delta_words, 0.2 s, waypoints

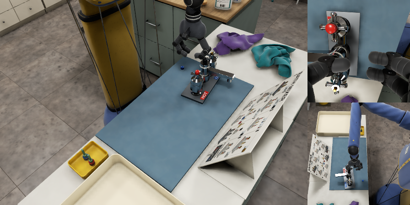R 115 709 904, 0 100 0, -84 1 55, 28, tips 0 -26 158, 15 25 160, -15 24 160. Camera 885, -5 74 67, 100 7 0

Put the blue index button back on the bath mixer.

R left 11 down 15 away 41 tipaway 0 open 1t500500500i500500500m500500500
